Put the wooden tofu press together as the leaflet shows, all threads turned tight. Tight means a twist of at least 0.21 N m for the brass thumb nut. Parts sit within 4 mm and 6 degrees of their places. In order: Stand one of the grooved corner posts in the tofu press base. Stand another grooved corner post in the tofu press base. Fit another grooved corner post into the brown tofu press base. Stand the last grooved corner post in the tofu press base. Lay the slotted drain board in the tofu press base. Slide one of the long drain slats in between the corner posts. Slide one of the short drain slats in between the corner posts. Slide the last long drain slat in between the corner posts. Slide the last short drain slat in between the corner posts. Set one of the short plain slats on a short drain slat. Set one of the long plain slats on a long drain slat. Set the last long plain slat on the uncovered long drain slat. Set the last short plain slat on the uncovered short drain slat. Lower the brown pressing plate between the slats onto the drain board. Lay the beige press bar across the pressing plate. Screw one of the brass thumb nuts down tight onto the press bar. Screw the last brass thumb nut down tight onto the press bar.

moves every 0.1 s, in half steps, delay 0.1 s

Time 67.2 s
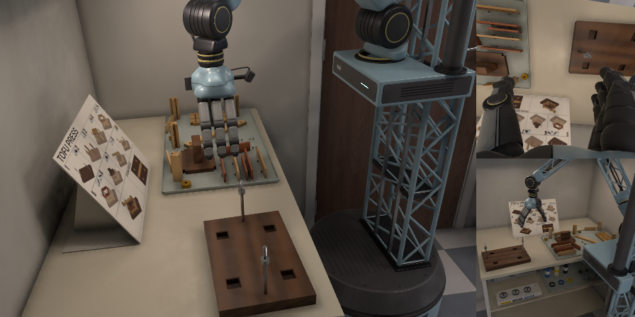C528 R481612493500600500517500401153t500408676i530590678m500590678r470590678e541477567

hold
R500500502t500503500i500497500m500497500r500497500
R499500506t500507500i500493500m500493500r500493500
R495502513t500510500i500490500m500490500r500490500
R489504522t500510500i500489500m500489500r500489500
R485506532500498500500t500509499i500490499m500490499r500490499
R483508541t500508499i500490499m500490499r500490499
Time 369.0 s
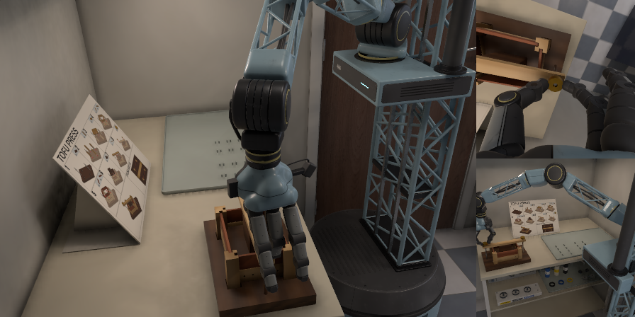C528 R506632410500600500517500401024t500475675i530595676m500522677r470602674e540522513

R500498500500590500500
R500498500500592500500
R500498500500592500500e518492492
R500498500500590500500
R500498500500590500500
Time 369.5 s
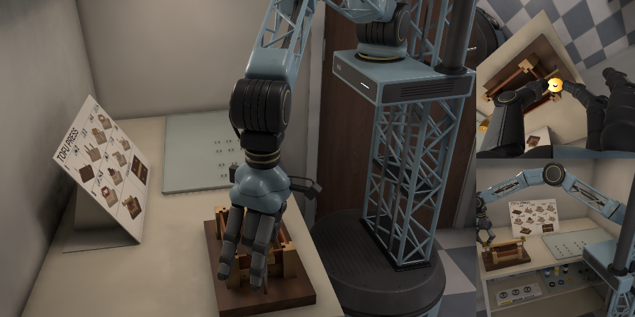C528 R506632410501600501437501422024t500475675i530595676m500522677r470601674e546519510

R500498500500590502500
R500498500500590502500
R500498500500590500500
R500498500500590500500
R500498500500590500500
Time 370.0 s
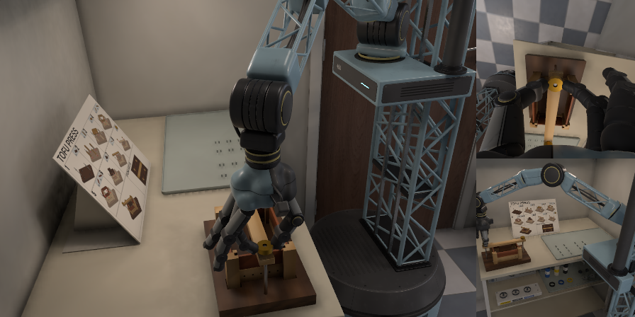C528 R506632411500600501400500495024t500475675i530595676m500522677r470601674e553518506

R500498500500590500500
R500498500500592500500
R500498500500592502500
R500500500500590502500
R500500500500590500500
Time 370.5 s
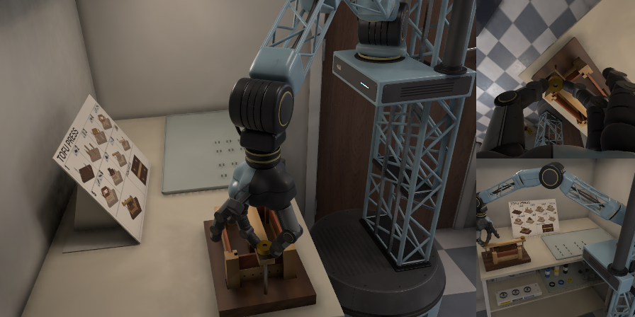C528 R506632411500600500430500571024t500476675i530595676m500522677r470601674e560517502

R500500502500590500500
R500500500500590500500e519502490
R500498502500590500500
R500500502500586500500
R500500502500572500500
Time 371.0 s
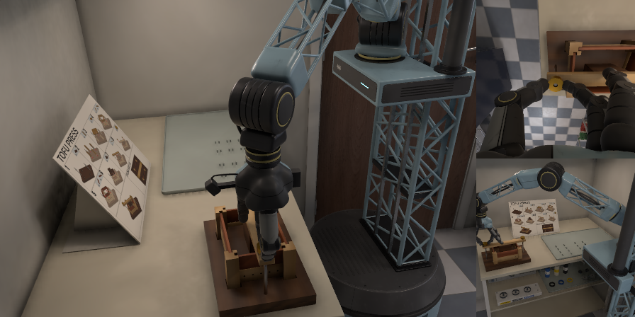C528 R506632411500600500505500600024t500476675i530595676m500522677r470601674e565517499

R500498500500552500500
R500498502500526500500
hold
hold
R500498502500500500500t500513495m500481493r500505497
R500496502t500504499m500494499r500502499
